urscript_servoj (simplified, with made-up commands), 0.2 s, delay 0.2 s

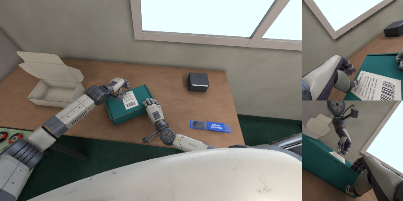R joints -2 27 -49 98 -82 -38 105, 483 -83 60, 72 14 -68, 67 13 73, 52, tips 15 13 124, 22 80 125, 4 81 125, -13 80 122, -28 82 109. L joints 41 27 -64 83 34 -28 25, 613 14 99, 20 -30 -93, -79 52 -34, 23, tips 13 -27 124, 21 -65 125, 4 -66 125, -12 -66 121, -27 -68 109. Torso joints 770. Base. Head -14 57. Camera 116 -16 718, 53 -13 -84, -24 -97 0
right: servoj([-0.0400, 0.4701, -0.8571, 1.7137, -1.4364, -0.6677, 1.8280])
right: rq_move(117)
right: set_thumb([0.015, 0.013, 0.124])
right: set_index([0.022, 0.080, 0.125])
right: set_middle([0.004, 0.081, 0.125])
right: set_ring([-0.013, 0.080, 0.122])
right: set_little([-0.028, 0.082, 0.109])
left: servoj([0.7084, 0.4756, -1.1185, 1.4558, 0.5974, -0.4818, 0.4379])
left: rq_move(194)
left: set_thumb([0.013, -0.027, 0.124])
left: set_index([0.021, -0.065, 0.125])
left: set_middle([0.004, -0.066, 0.125])
left: set_ring([-0.012, -0.066, 0.121])
left: set_little([-0.027, -0.068, 0.109])
set_torso([0.770])
set_base([0.000, 0.000, 0.0000])
set_head([-0.2475, 0.9989])

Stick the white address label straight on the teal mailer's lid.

right: servoj([-0.0390, 0.4678, -0.8576, 1.7066, -1.4237, -0.6613, 1.8216])
right: rq_move(156)
right: set_index([0.022, 0.078, 0.126])
right: set_middle([0.004, 0.075, 0.125])
right: set_little([-0.028, 0.083, 0.109])
left: servoj([0.5742, 0.3631, -0.9890, 1.5154, 0.3004, -0.6173, 0.5895])
left: rq_move(193)
left: set_thumb([0.014, -0.027, 0.124])
set_base([0.000, 0.000, 0.0002])
